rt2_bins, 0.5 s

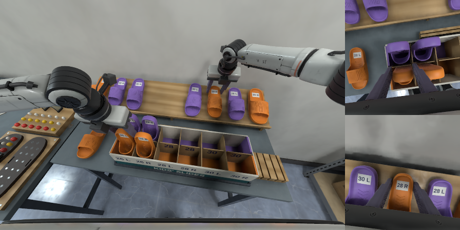R 686 -226 112, 34 -5 -94, -14 -99 0, 60. L 399 177 149, 23 -5 -97, -15 -99 2, 57. Base. Head 0 50. Camera 147 0 550, 64 0 -77, 0 -100 0

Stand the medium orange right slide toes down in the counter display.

0 104 131 166 130 142 128 137 128 128 127 128 128 128 131 128 128 128 128 128
